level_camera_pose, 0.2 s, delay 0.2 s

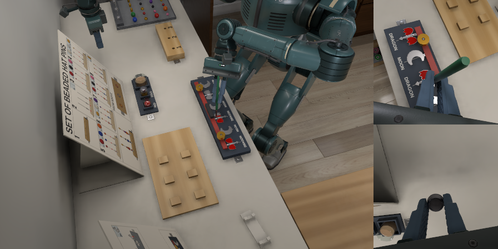R -341 724 975, -1 100 0, -37 0 93, 24. L 73 741 698, -17 82 -55, -96 0 29, 7. Base. Camera 843, -2 78 63, 100 3 0
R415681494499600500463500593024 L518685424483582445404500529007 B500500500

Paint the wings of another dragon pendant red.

R415681494499600500463500593017 L519682425483582445404500530000
